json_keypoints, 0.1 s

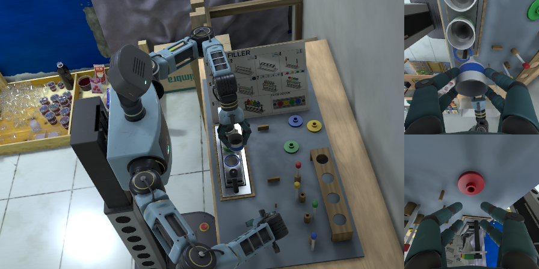R 394 -226 87, -14 51 -85, -97 -25 1, 30, tips 18 -23 131, 19 23 131, -19 24 131, -19 -24 131. L 350 28 245, 2 -37 -93, 100 4 1, 40, tips 19 28 130, 19 -28 131, -19 -28 131, -19 28 131. Base. Camera 335 -988 1601, -6 62 -79, 99 -8 -14
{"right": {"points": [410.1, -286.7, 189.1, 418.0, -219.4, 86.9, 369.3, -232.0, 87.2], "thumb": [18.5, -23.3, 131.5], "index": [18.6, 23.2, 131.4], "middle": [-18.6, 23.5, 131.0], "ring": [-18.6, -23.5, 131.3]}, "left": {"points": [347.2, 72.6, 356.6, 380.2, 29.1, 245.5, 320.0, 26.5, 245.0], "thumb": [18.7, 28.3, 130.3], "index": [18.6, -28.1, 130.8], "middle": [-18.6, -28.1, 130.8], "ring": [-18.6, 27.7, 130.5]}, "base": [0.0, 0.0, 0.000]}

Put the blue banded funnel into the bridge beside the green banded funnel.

{"right": {"points": [410.0, -286.4, 189.4, 418.1, -219.1, 87.2, 369.1, -231.8, 87.5], "thumb": [18.5, -23.4, 131.5], "index": [18.6, 23.5, 131.5], "middle": [-18.6, 23.2, 131.3], "ring": [-18.6, -23.4, 131.4]}, "left": {"points": [324.9, 65.7, 348.0, 347.4, 20.3, 236.9, 302.2, 20.3, 237.0], "thumb": [18.5, 21.6, 128.8], "index": [18.6, -16.3, 128.0], "middle": [-18.6, -16.2, 128.0], "ring": [-18.6, 16.1, 127.7]}}
